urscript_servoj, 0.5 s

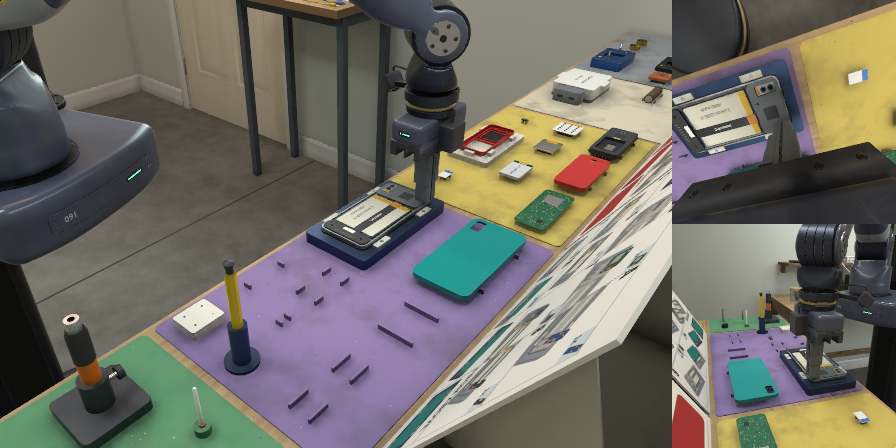R joints -26 59 68 -1 52 45, 555 241 38, 2 0 -100, 32 95 0, 1. Torso joints 545. Base. Camera 713 -456 449, -33 77 -55, 92 38 -1
servoj([-0.4569, 1.0346, 1.1892, -0.0130, 0.9034, 0.7907])
rq_move(252)
set_torso([0.545])
set_base([0.000, 0.000, 0.0000])

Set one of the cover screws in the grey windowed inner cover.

servoj([-0.4566, 1.0324, 1.1898, -0.0131, 0.9053, 0.7903])
rq_move(255)
